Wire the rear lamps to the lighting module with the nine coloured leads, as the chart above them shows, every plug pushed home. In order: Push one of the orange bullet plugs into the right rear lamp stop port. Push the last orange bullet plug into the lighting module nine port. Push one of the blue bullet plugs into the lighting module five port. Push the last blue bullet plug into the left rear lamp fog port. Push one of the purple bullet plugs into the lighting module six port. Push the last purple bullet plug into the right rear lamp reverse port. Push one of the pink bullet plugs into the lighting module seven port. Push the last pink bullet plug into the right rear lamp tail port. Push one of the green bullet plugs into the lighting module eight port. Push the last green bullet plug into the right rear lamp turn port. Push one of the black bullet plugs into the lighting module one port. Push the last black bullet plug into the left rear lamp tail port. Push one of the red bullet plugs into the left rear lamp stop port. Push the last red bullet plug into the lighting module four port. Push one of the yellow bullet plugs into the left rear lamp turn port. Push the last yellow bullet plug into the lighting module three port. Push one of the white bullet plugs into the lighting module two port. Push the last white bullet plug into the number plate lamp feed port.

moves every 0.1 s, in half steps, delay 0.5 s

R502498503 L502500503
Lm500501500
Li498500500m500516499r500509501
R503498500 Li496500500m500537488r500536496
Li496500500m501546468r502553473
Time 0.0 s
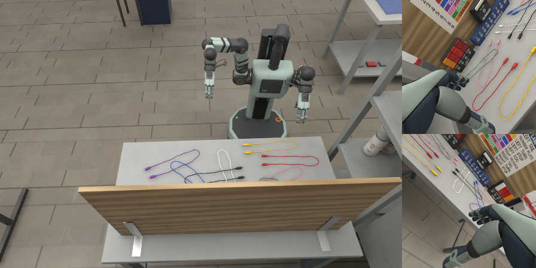C554 R507763518500600500490500400081t513490603i518589604m503590605r489590602e552734581 L613752462501600500510500600081t513510603i518411604m503411605r489410602e641755538

Li497500500m502534464r502542457
Lm501514474r502519463
Lm501504489
Lm500501494
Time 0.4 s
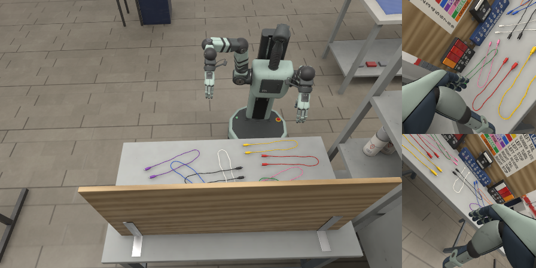C554 R507763518500600500490500400081t513490603i518589604m503590605r489590602e552734581 L613752462501600500510500600077t513510603i516411604m503430603r489425603e641755538

Lr500499496
Rm500499500
Ri498500500m500484499r500491501
Ri496500500m500463488r500464495
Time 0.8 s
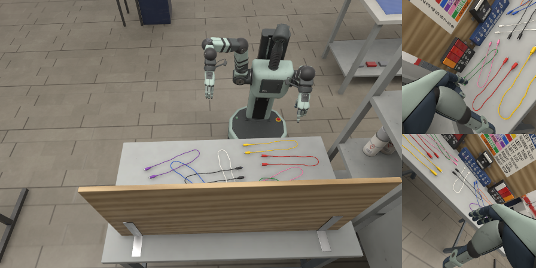C554 R507763518500600500490500400081t513490603i518589604m503590605r489590602e552734581 L613752462501600500510500600061t513511603i513411604m505463567r491467561e641755538

Ri496500500m501454468r502447472
Rm502466464r502458456
Rm501485474r502483465
Rm501496489r501497483
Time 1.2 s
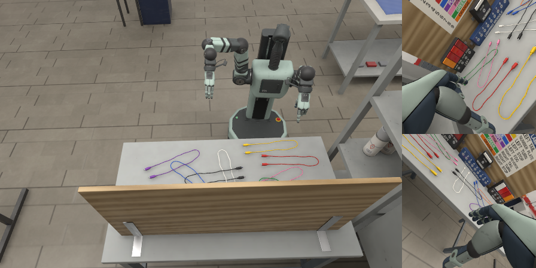C554 R507763518500600500490500400081t513490603i517589604m503585605r489588603e552734581 L613752462501600500510500600061t513511603i513411604m505464563r491466556e641755538

Rm500499494r500499494
Rm500500496r500500495
R502496503 L504498502e500498500
R502492503 L504492502e501494502
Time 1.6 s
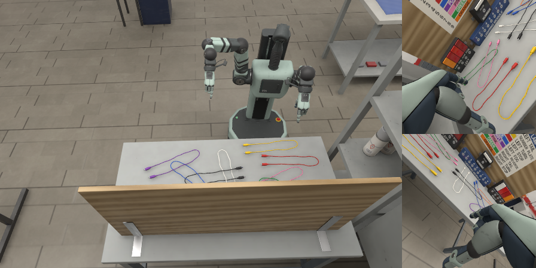C554 R507763518500600500490500400061t513490603i513588604m505537569r491534563e552734581 L613752462501600500510500600061t513511603i513411604m505464563r491466556e641755538

R501484502e500488497 L502486503e500486500
R503478500e498480497 L502478503e499480498
R503470500e499472498 L502472503e499474498
R502464503e500466497 L502466503e500466497
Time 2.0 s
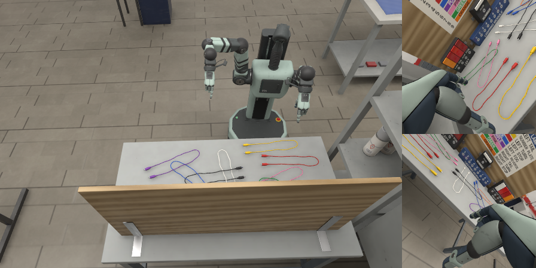C554 R507763518500600500490500400060t513489603i513588604m505537563r491534556e552734581 L613752462501600500510500600061t513511603i513411604m505464563r491466556e641755538

R502456503e499460498 L502458503e501466494
R502452503e496456498 L504452502e501466487
R501446502e493454500 L504446502e504466485
R503442500e491454501 L504444502e505462489
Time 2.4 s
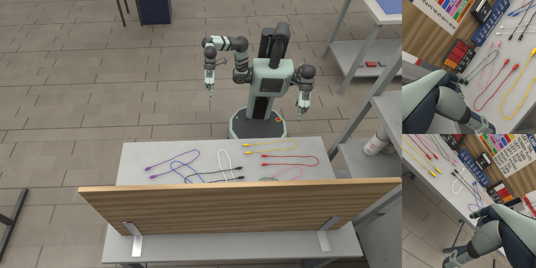C554 R507759518500600500490500400060t513489603i513588604m505537562r492534555e552730581 L613748462501600500510500600061t513511603i513411604m505464563r491466556e641750538

R504442502e493454500 L504444502e504456495
R502446503e497454500 L502448503e502454499
R502452503e499454498 L502452503e498454501
R501452502e499454498 L501450502e500454500
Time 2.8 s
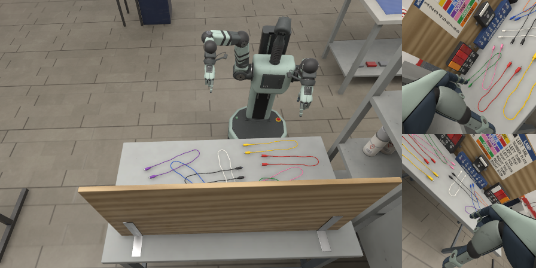C554 R507751518500600500490500400060t513489603i513588604m505537562r492534555e552724581 L613740462501600500510500600061t513511603i513411604m505464563r491466556e641745537

R503452500e499454496 L501452502e500454500
R504452502e499454496 L503452500e499454498
R504452502e500454497 L503452500e497456500
R502450503e499454498 L502450503e499456498
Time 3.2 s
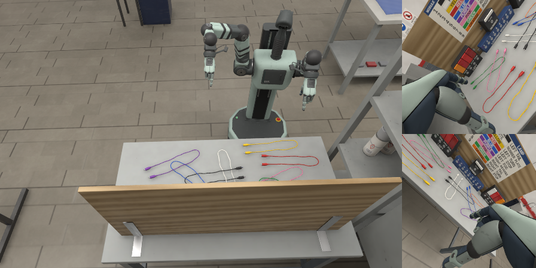C554 R507739518500600500490500400060t513489603i513588604m505537562r492534555e551714581 L613729462501600499510501600061t513511603i513411604m505464563r491466556e642736536

R502450503e496454498 L502450503e500454500
R502450503e498454497 L504450502e500454500
R503450500e496454498 L503450500e500454500
R503452500e500454497 L503452500e497454500
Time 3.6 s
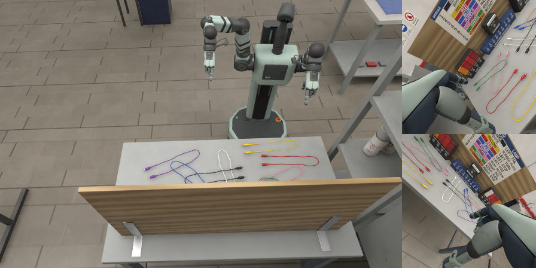C554 R507729518500600500490500400060t513489603i513588604m505537562r492534555e551701581 L613718462501600499510501600061t513511603i513411604m505464563r491466556e642723536

R504452502e500454497 L502452503e498454501
R502450503e499454498 L502450503e500454500
R502448503e496454498 L502450503e500454500
R502450503e498454497 L504450502e499456498
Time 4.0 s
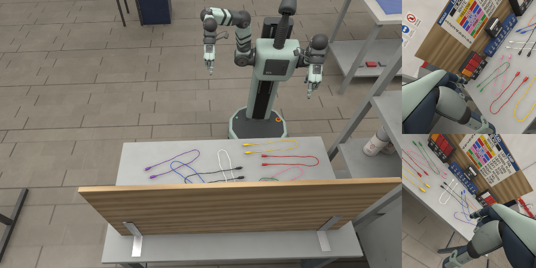C554 R507720518500600500490500400060t513489603i513588604m505537562r492534555e551694581 L613709462501600499510501600061t513511603i513411604m505464563r491466556e642716536

R504452502e498454497 L504450502e499456498
R504452502e499454498 L503452500e500454500
R504450502e499454498 L501452502e500454500
R502448503e496454498 L502448503e500454500
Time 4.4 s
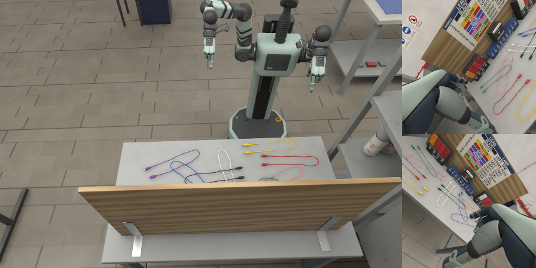C554 R507710518500600500490500400060t513489603i513588604m505537562r492534555e551684581 L613699462501600499510501600061t513511603i513411604m505464563r491466556e642706536

R502450503e498454497 L502450503e499454498
R502450503e498454497 L504450502e500454500
R504452502e498454497 L504452502e500454500
R503452500e498454497 L504452502e499454498
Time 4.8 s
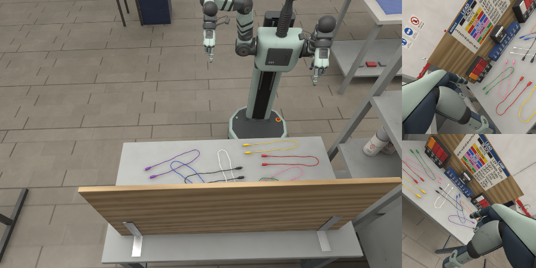C554 R507699518500600500490500400060t513489603i513588604m505537562r492534555e551671581 L613688462501600499510501600061t513511603i513411604m505464563r491466556e642693536

R504452502e498454497 L502452503e499456498
R504450502e498454497 L502452503e497456500
R502450503e499454496 L502452503e498454501
R502452503e499454496 L504452502e500454500
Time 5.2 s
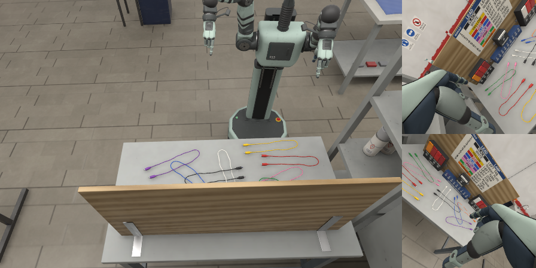C554 R507688518500600500490500400060t513489603i513588604m505537562r492534555e551661581 L613678462501600499510501600061t513511603i513411604m505464563r491466556e642683536

R502454503e502454496 L504454502e498454501
R504460502e505454494 L504460502e495450506
R504466502e507460493 L502468503e494448516
R504474502e504472495 L503474505e496462512
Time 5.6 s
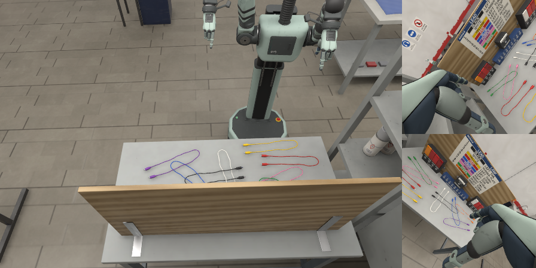C554 R507679518500600500490500400060t513489603i513588604m505537562r492534555e551651581 L612668462501600499510501600061t513511603i513411604m505464563r491466556e642673536

R502480503e498484497 L505482507e500480503
R502488503e496492498 L503490505e500494497
hold
hold
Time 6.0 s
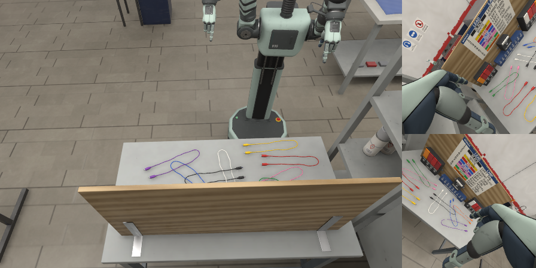C554 R507670518500600500490500400060t513489603i513588604m505537562r492534555e552641581 L612659461501600500510500600061t513511603i513411604m505464563r491466556e641662538

hold
hold
R514530502t500501500i499499500e529500492 L506498505501486512500t500499500i500501500
R521570502t500504501i499495501e554502479 L506498505500474522500t500496501i500504501
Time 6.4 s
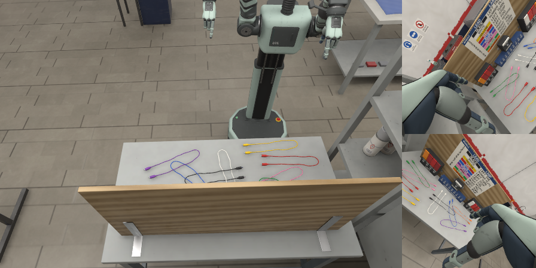C554 R506668518500600500490500400060t513489603i513588604m505537562r492534555e553639581 L612657462501600500510500600061t513511603i513411604m505464563r491466556e641659539

R529602499501496494500t500507501i500493498e554506465 L509500506500470524500t500493501i500507501
R530616498499492488500t500509498i500492493e533510457 L509500506498476518500t500491498i500509497
R530626498499490484500t500510493i500492489e512514455 L505500504498486511500t500490493i500510492
R527630500499490481500t500511488i500492488e494516453 Lt500489488i500509488
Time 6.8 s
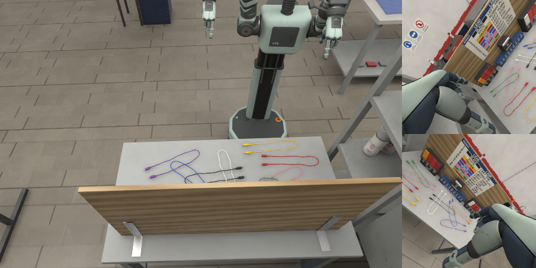C554 R507670518501600500490500400059t513490603i513587605m505537562r492534555e554639580 L612657462498600500506500600060t513510603i513412604m505464563r491466556e641659539

R529628499501488480500t500510488i500492492e477518450 Lt500490489i500509490
R529626499501488480500t500510493i501491496 Lt500490493i500509495
R532626500501488480500t500510497i501490499 Lt501490497i501509498
R532626500501488480500t501510499i501489500e431526461 Lt501491499i501510500
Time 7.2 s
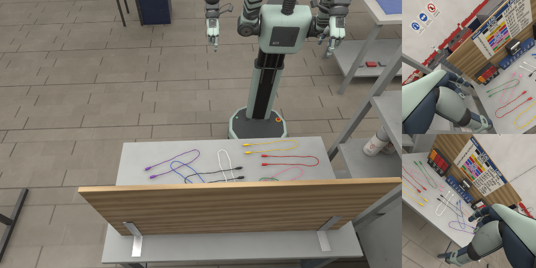C554 R512690517506600499494500400045t513499603i513575601m505537562r492534555e562640575 L613657462485599498490500599046t513501603i513422603m505464563r491466556e641655544

R532626500501486480500t501510499i500495500e420536459 Lt501491499i501505499
R532626500501488480500t501506500i500498500 Lt501493500i501505500
R530626498502490482500t500499499i501496498m500500499 Lt499502500i500502499m500500499
R531622495501490484500t499494500i500499500m501500500 Lt499499498i501509497m500500498r500500498
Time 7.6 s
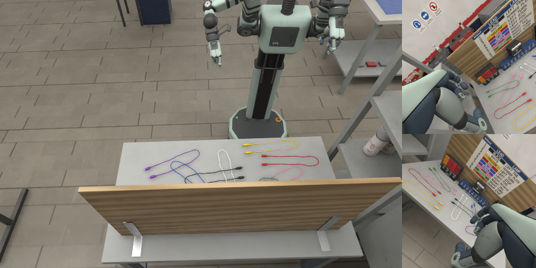C554 R519721516522598501503500400023t513514591i514563591m505537562r492534555e556645563 L613657461485599498489500599024t513486591i513436592m505464563r491466556e642654545

R529610497501492487500t500497500i500499500 Lt500503500i500502500m501500500r501500500
R527596500501494492500t501503501i500500501m500500501 Lt501498500m500500501
R521574502499498496500t501504500 Lt501497500i500502500m500500501
R517554503i500499500 Lt501490497i502509496m500500498r499500498
